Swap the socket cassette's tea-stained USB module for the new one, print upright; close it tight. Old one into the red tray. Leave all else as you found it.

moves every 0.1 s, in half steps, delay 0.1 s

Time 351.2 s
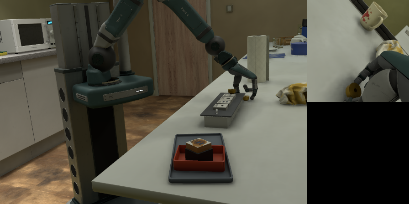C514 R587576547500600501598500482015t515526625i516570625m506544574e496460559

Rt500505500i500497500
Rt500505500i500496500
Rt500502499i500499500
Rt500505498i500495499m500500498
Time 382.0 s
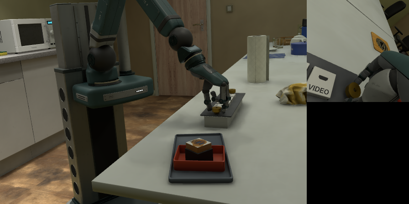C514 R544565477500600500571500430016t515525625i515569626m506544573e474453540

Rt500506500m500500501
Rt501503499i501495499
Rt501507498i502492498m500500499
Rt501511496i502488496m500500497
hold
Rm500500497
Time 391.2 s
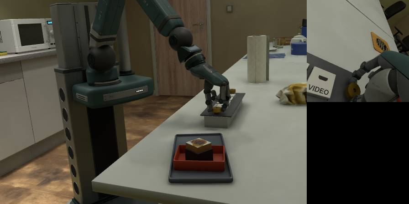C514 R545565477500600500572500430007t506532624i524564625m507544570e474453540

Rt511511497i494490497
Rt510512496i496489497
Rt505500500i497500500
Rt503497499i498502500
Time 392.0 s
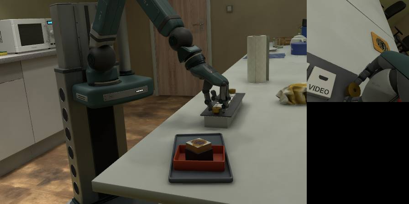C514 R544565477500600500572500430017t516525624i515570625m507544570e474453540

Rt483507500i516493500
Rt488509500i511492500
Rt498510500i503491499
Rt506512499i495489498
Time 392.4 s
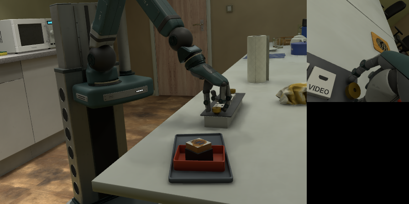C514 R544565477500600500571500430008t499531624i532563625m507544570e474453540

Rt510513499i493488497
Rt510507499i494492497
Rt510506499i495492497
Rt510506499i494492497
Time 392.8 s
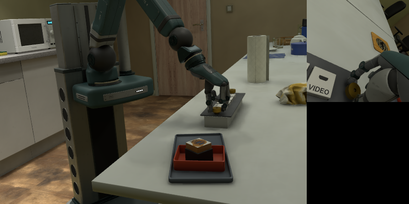C514 R544565477500600500572500430003t503534625i528561625m507544570e474453540

Rt511507498i494492497
Rt512508497i493492496
Rt512509496i493491496
Rt511510496i493490496
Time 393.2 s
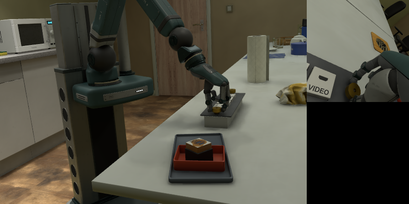C514 R545565477500600500572500430008t508531625i523564625m507544570e474453540

Rt510511496i495489497
hold
Rt503499500i498501500
Rt502496500i499504500
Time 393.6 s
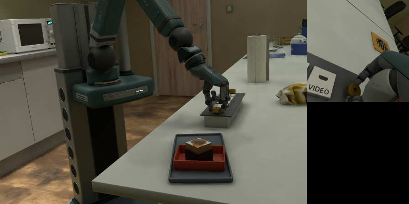C514 R544565477500600500572500430011t516529624i515566625m507544570e474453540

Rt500495500i499505500
Rt495497500i504503500
Rt488501500i511499500
Rt484506500i516494500
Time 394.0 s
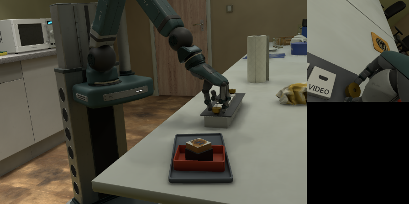C514 R544565477500600500572500430017t512525624i519570625m507544570e474453540

Rt485508500i514492500
Rt494509500i506491499
Rt503511499i498490498
Rt509513499i493488497
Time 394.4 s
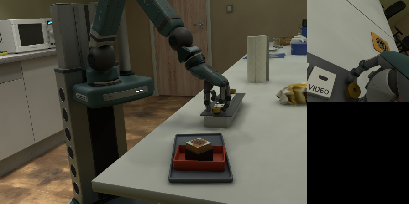C514 R544565477500600500571500430003t500534624i531561625m507544570e474453540

Rt511508500i494491498
Rt510506500
Rt510506499i494492497
Rt511507498i494492497
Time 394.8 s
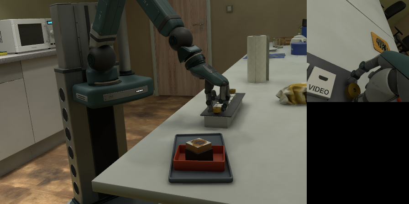C514 R544565477500600500571500430003t503534625i529561626m507544570e474453540

Rt511508497i493492496
Rt512509496i493492496
Rt512510496i493491496
Rt511511496i494490496
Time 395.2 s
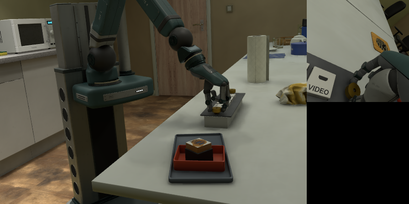C514 R545565477500600500572500430009t509531624i521565625m507544570e474453540

Rt509512496i496489497
Rt504500500i497500500
Rt502497500i499503500
Rt501495500i499504500
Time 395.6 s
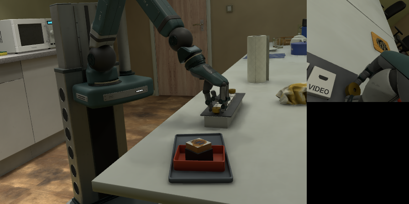C514 R544565477500600500572500430012t516529624i515567625m507544570e474453540

Rt498496500i502503500
Rt491499500i509501500
Rt484504500i514496500
Rt483508500i515493500
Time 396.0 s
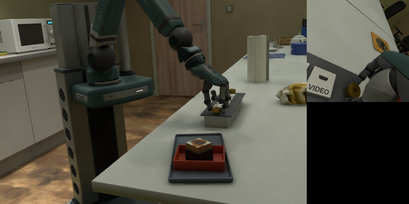C514 R544565477500600500571500430016t508525625i523570625m507544570e474453540

Rt490509500i509492500
Rt500511499i501490499
Rt508512498i495488497
Rt510512498i494488497
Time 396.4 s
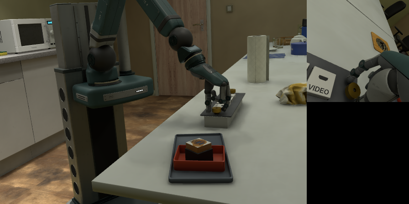C514 R544565477500600500571500430002t500535624i531561625m507544570e474453540

Rt510506500i494492498
Rt510506499i494492497
Rt511506499i494493497
Rt511507498i493492497
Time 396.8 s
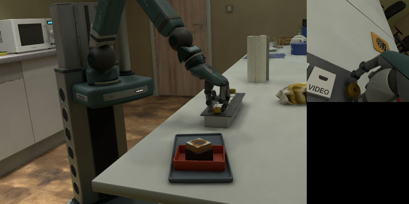C514 R545565477500600500571500430004t503534625i527561626m507544570e474453540

Rt512508497i493492496
Rt513509496i493491496
Rt512510496i494490496
hold
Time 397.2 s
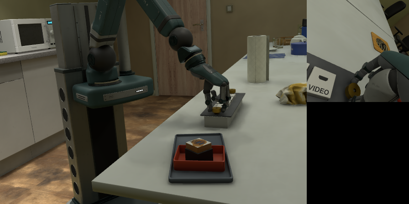C514 R544565477500600500572500430010t510530624i520565625m507544570e474453540

Rt508512497
Rt503498500i498502500
Rt502496500i498505500
Rt500496500i499505500
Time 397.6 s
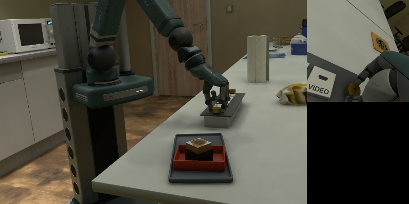C514 R544565477500600500572500430014t516527624i515568625m507544570e474453540

Rt494498500i505502500
Rt487502500i513498500
Rt483506500i516493500
Rt487508500i512492500
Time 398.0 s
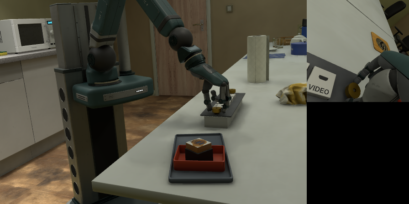C514 R544565477500600500572500430016t508526624i523570625m507544570e474453540

Rt496509499i504491499
Rt505512499i497489498
Rt509513499i493488497
Rt510507500i494491498
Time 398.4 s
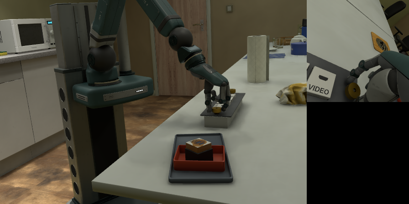C514 R544565477500600500571500430002t501536624i530560625m507544570e474453540

hold
Rt511506499i495492497
Rt511507498i494492497
Rt512508497i493492496
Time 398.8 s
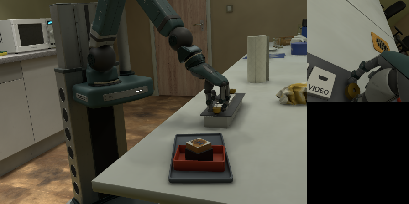C514 R544565477500600500571500430004t504534625i528562626m507544570e474453540

Rt512508496i492492496
Rt512510496i493491496
Rt511511496i494489496
Ri497489497
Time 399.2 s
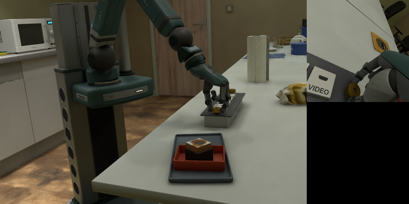C514 R544565477500600500572500430010t512530624i518566625m507544570e474453540

Rt504499500i498501500
Rt502496500i499504500
Rt501495500i499505500
Rt497497500i503503500
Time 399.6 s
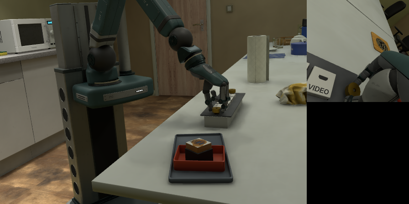C514 R544565477500600500572500430014t517527624i515569625m507544570e474453540

Rt489500500i510500500
Rt483505500i515495500
Rt484508500i515492500
Rt492509500i507491500
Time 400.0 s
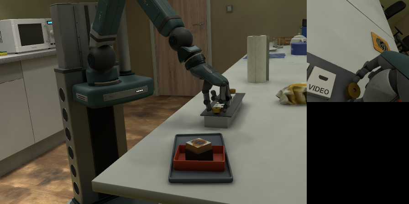C514 R544565477500600500571500430012t501528625i529567625m507544570e474453540

Rt502511499i499490498
Rt509513499i494488497
Rt511508499i494491497
hold
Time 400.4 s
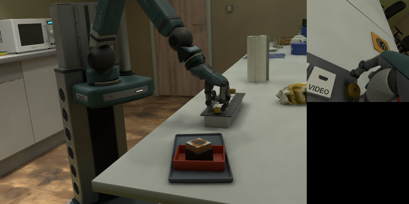C514 R544565477500600500571500430001t501536624i530560625m507544570e474453540

Rt510506499i494492498
Rt510507498i494492497
Rt511507498i493492497
Rt512508497i493492496
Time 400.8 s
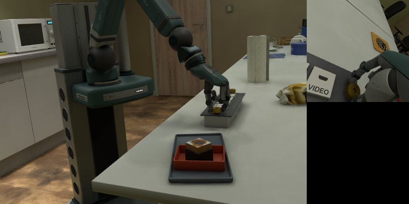C514 R545565477500600500571500430006t504533625i526562626m507544570e474453540

Rt512509497i493491497
Rt511511496i493490496
Rt510512496i496489497
Rt505500500i497500500
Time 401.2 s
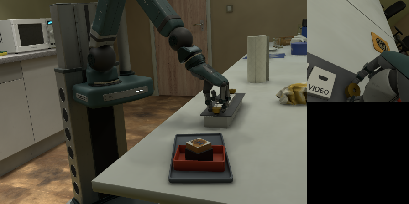C514 R544565477500600500572500430011t513529625i517566625m507544570e474453540

Rt503498500i499503500
Rt502495500i499505500
Rt499496499i501503499
Rt492498500i507501500
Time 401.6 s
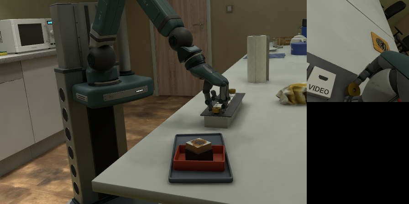C514 R544565477500600500572500430016t517526625i515570625m507544570e474453540

Rt485503500i513497500
Rt483507500i516493500
Rt488509500i510492500
Rt498510499i503491499
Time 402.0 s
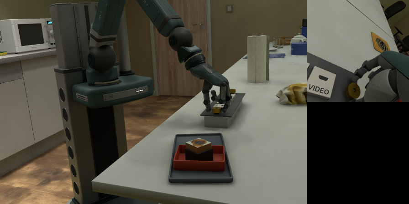C514 R544565477500600500571500430012t501528625i530566625m507544570e474453540

Rt506512499i495489498
Rt510512499i494488497
Rt510507500i495491498
Rt510506499i495492497
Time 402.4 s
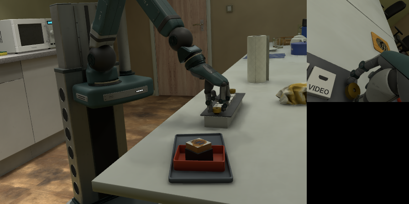C514 R544565477500600500571500430001t501536624i529560625m507544570e474453540

Rt511506499i494493497
Rt511507498i493493497
Rt511508497i492492496
Rt512509496i492491496
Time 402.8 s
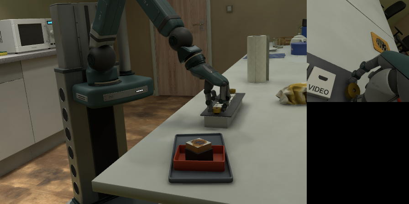C514 R544565477500600500572500430006t505532625i525563626m507544570e474453540

Rt512510496i493490496
hold
Rt508512496i498489497
Rt503499500i498501500
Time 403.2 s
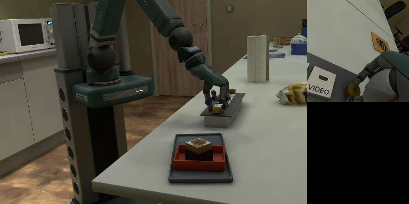C514 R544565477500600500572500430011t515529624i516566625m507544570e474453540

Rt503496500i499504500
Rt501495500i500505500
Rt495497500i504503500
Rt487501500i511499500
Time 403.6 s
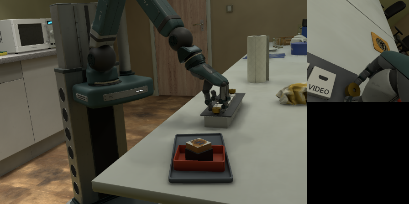C514 R544565477500600500572500430017t517525624i515570625m507544570e474453540

Rt483506500i516494500
Rt485508500i514492500
Rt494509499i506491499
Rt503511499i497490498
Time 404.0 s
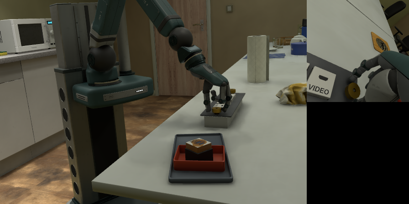C514 R544565477500600500571500430009t499530625i532565625m507544570e474453540

Rt509513499i493488497
Rt511508500i494491498
Ri495492498
Rt511506499i495492497
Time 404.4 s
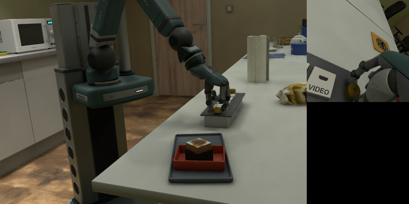C514 R544565477500600500572500430002t502535625i529561625m507544570e474453540

Rt511507498i494492497
Rt511507497i493492496
Rt512508497i492492497
Rt512510496i493491496
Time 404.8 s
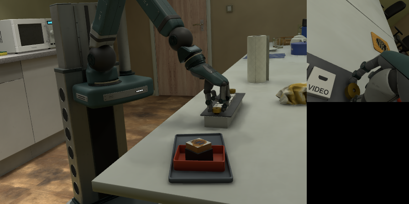C514 R545565477500600500572500430008t507532625i524564625m507544570e474453540

Rt511511497i494490497
Rt509512496
Rt504500500i497500500
Rt503497500i499503500
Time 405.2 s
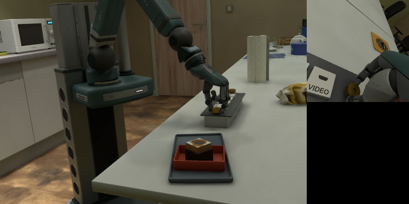C514 R544565477500600500571500430011t516529624i515567625m507544570e474453540

Rt502495500i499504500
Rt498496500i502503500
Rt490499500i508501500
Rt484504500i514496500
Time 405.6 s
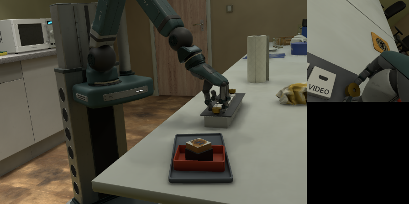C514 R544565477500600500572500430017t516525625i516570626m507544570e474453540

Rt483508500i515493500
Rt490509499i509492499
Rt500511499i501490499
Rt508512498i495488497
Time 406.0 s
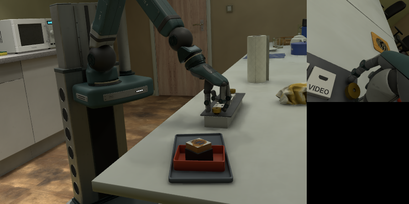C514 R544565477500600500571500430004t499534624i531562625m507544570e474453540

Rt510512499i494488497
Rt510506500i495492498
Rt510506499i494492497
Rt511506499i493493497
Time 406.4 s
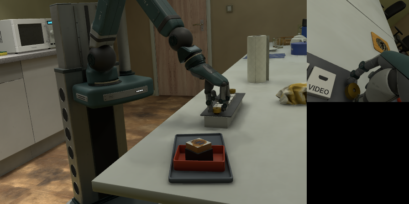C514 R544565477500600500571500430003t502535625i529561626m507544570e474453540

Rt512507498i493492497
Rt512508497i493492496
Rt512509496i493491496
Rt512510496i494490496
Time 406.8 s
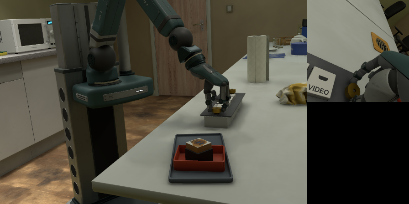C514 R544565477500600500572500430009t509530625i521565625m507544570e474453540

Ri495489497
Rt508512496
Rt503509498i500492498
Rt501501499i500499499
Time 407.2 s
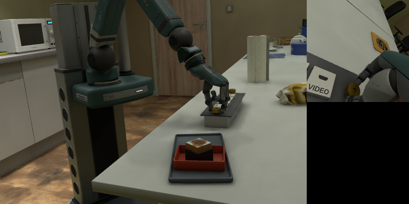C514 R544565477500600500571500430011t516529624i515566625m507544570e474453540

Rt501495500i499504500
Ri499504500
hold
Rt499498500i500502500
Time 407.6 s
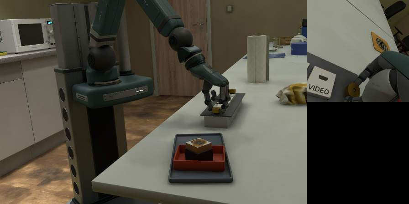C514 R544565477500600500572500430017t517525624i514570625m507544570e474453540

Ri501501500
Rt500501500i500499500
Rt499500500i500499500m500500502
Rt499499500i500499500
hold
Rt499504500i500495500m499499503
Rt500504500i500495500
Ri500495500
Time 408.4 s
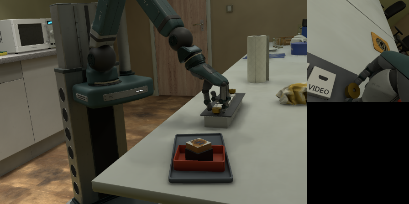C514 R544565477500600500571500430014t515527624i515568626m506543573e474453540

Rt500504500i500499500m500500501
Rt500501500i500497499
Rt500504499i501493498m500500499
Rt501507498i502489497m500500497
Rt501509497i502488497
Rt501509498m500500497
Rm500500497
Rm500500497
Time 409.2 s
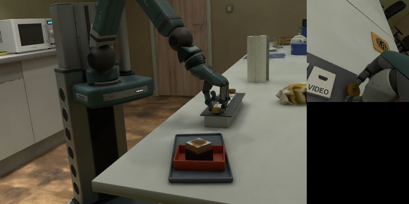C514 R544565477500600500571500430011t515529624i515566625m506543570e474453540

Rm500500497
hold
Rm500500497
hold
Rm500500497
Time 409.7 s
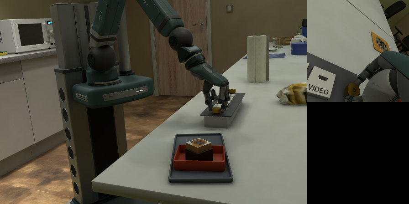C514 R544565477500600500571500430011t515529624i515566625m506543566e474453540

hold
hold
Rm500501499
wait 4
Rt501506498i501494498m500500501
Rt500496500i500504500m500500502
Rt498495500i501505500m500500503
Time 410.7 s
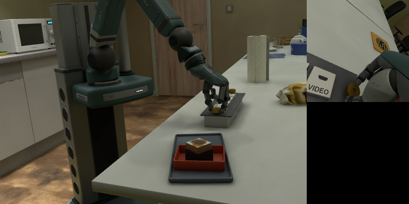C514 R544565477500600500571500430012t516529624i515566625m506544564e474453540

Rt493497500i506503500m500500503
Rt487501500i512498500m500500503
Rt485506500i515494500
Rt488508500i511492500m500500502
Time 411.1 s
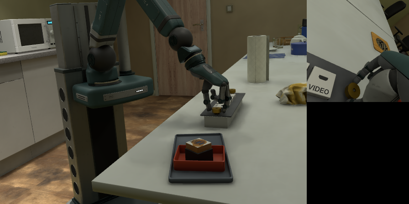C514 R544565477500600500571500430014t504527624i527568625m506544568e474453540

Rt497509500i504491499
Rt505512499i497489498
Rt509513499i493488497m500500501
Rt510507500i494491498
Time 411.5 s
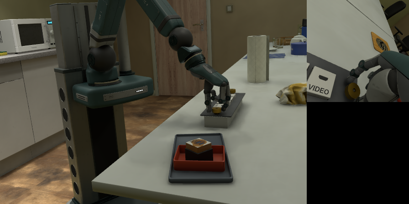C514 R544565477500600500571500430001t501535624i530560625m506544569e474453540

hold
Rt510506499i494493497
Rt511507498i493493497m500500501
Rt512507497i493492496
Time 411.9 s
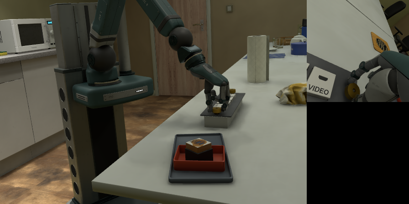C514 R545565477500600500572500430005t504533625i526562626m506544570e474453540

Rt512508497i493491497
Rt512510496i493490496
Rt511511496i494490496
hold
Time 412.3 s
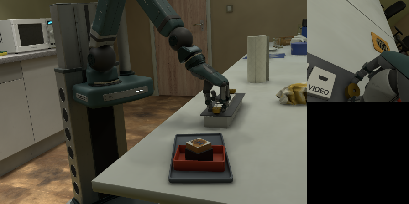C514 R545565477500600500572500430010t512529624i517566625m506544570e474453540

Rt505499500i498501500
Rt504496500i499504500
Rt503495500i498505500
Rt497496500i502503500
